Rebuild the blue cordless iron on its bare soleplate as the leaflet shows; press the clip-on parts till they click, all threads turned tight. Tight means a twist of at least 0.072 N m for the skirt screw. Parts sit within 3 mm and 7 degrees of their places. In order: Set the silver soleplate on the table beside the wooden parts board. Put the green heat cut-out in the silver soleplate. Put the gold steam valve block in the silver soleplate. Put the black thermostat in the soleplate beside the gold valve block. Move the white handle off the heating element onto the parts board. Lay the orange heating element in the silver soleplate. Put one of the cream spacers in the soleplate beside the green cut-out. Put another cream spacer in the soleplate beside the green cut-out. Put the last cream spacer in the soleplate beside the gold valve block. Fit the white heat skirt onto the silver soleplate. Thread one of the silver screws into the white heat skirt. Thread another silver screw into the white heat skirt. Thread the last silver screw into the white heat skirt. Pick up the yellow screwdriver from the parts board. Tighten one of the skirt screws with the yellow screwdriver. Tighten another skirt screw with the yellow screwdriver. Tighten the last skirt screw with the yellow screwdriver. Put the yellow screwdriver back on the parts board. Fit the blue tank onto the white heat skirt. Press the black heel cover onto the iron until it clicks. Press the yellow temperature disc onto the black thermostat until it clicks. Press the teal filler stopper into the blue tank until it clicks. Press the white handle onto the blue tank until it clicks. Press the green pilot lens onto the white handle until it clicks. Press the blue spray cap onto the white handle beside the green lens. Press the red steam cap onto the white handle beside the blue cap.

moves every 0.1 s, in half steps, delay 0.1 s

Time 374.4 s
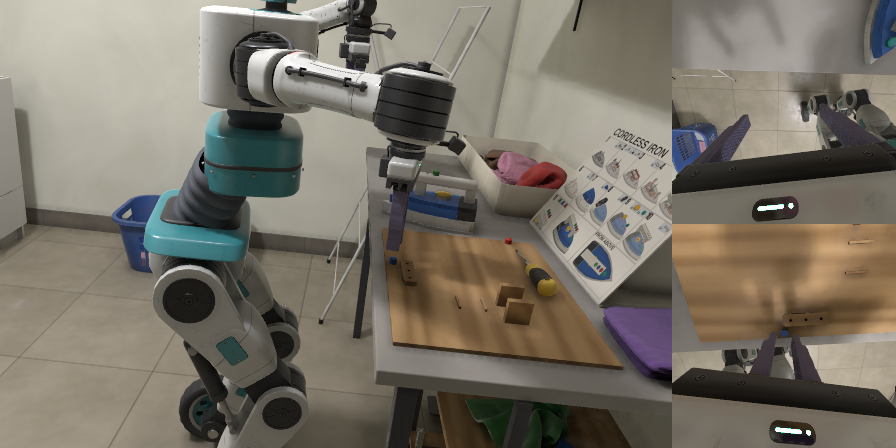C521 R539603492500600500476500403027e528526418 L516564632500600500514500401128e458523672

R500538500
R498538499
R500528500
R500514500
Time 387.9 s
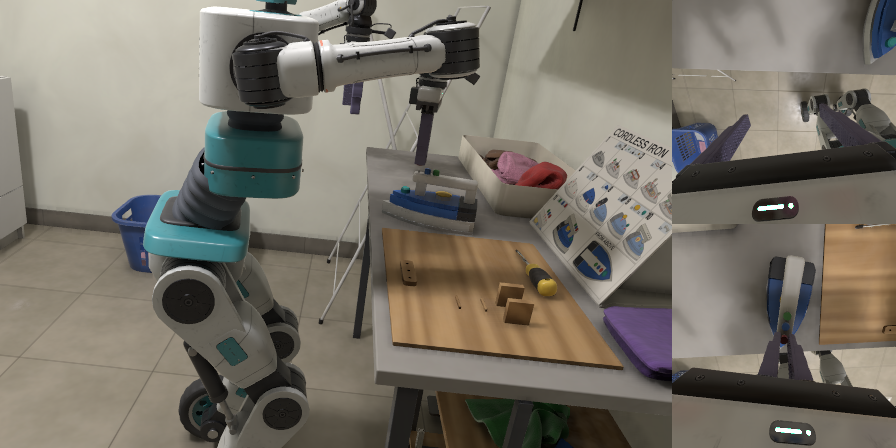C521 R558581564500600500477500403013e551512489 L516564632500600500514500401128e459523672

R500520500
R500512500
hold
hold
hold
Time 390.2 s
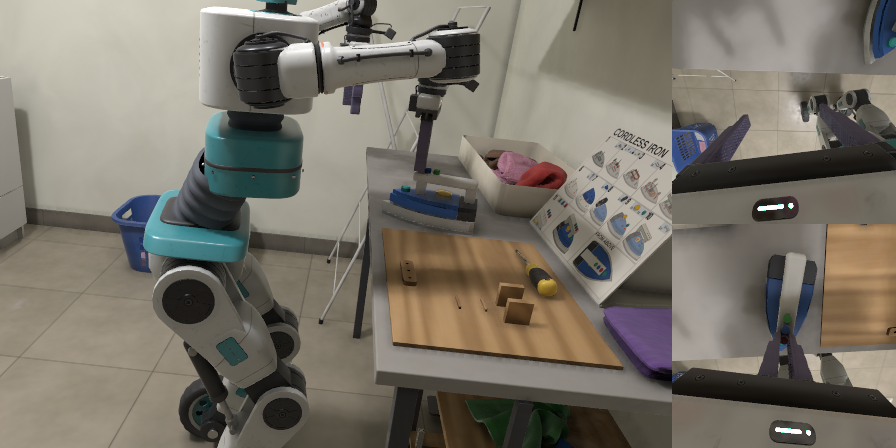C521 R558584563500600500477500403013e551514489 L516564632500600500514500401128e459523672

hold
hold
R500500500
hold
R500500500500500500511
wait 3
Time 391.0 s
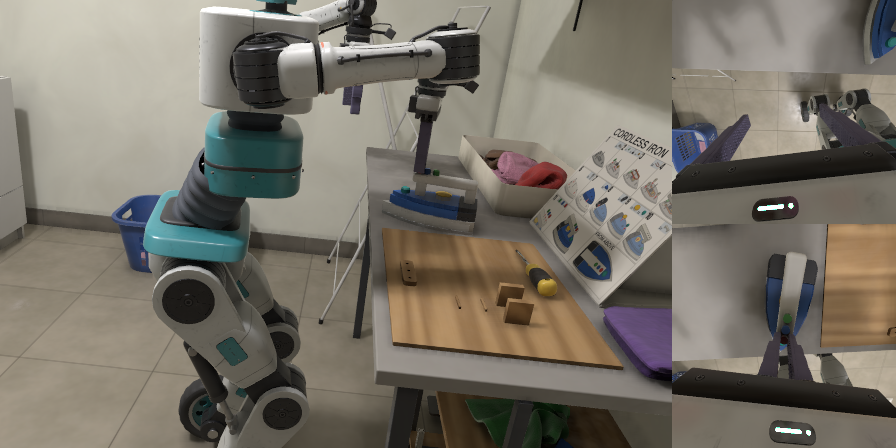C521 R558585563500600500477500403013e551515489 L516564632500600500514500401128e459523672

hold
hold
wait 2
R497468500
R490436497
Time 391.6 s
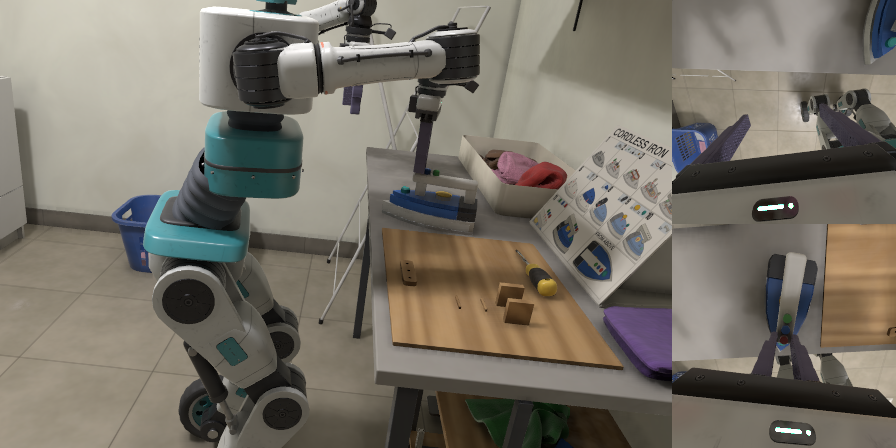C521 R558584563500600500477500403024e551515489 L516564632500600500514500401128e458523672

R465424490
R441428481
R438444481
R447464486
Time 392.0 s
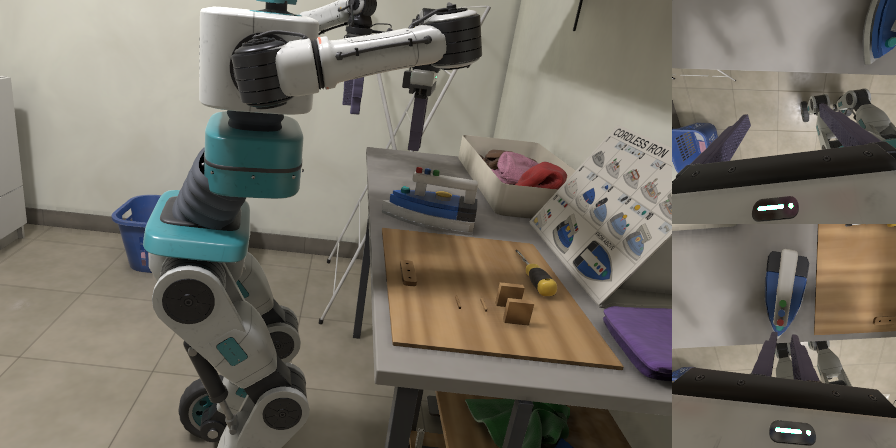C521 R551569561500600500477500403024e550507486 L516564632500600500514500401128e458523672

R469482491e495482493
hold
hold
hold
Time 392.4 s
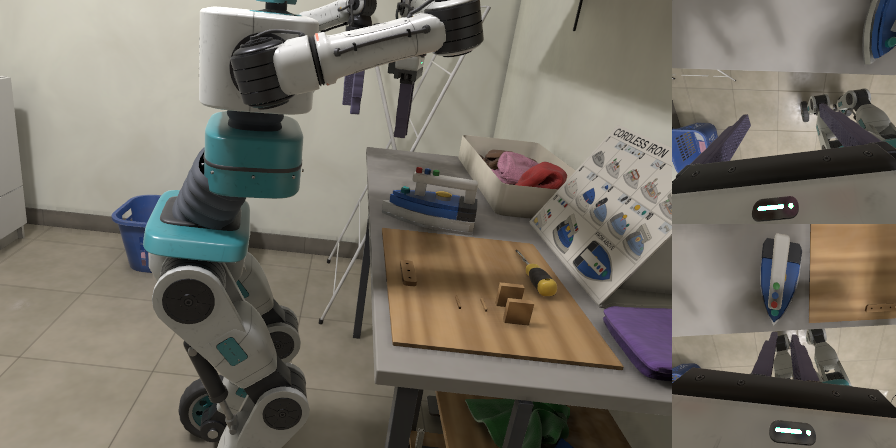C521 R543564559501600500477500403024e549503484 L516564632500600500514500401128e458523672

hold
hold
hold
hold
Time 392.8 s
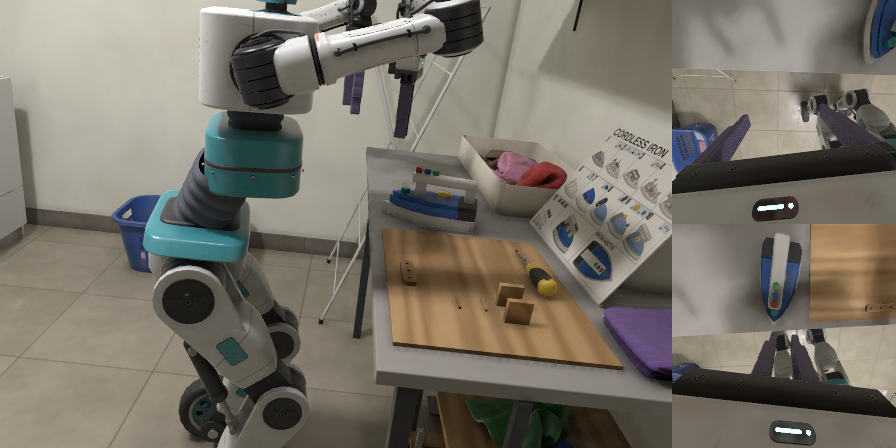C521 R543564559500600500477500403024e549503485 L516564632500600500514500401128e458523672

hold
hold
hold
hold
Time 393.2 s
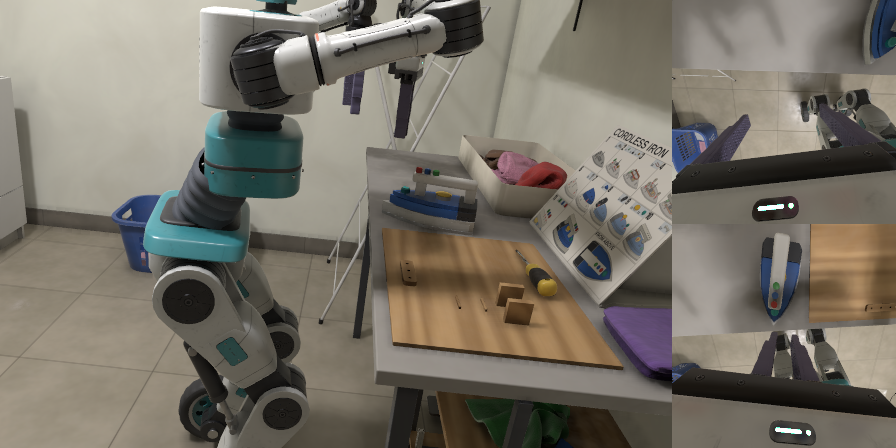C521 R543564559500600500477500403024e549503485 L516564632500600500514500401128e458523672

done
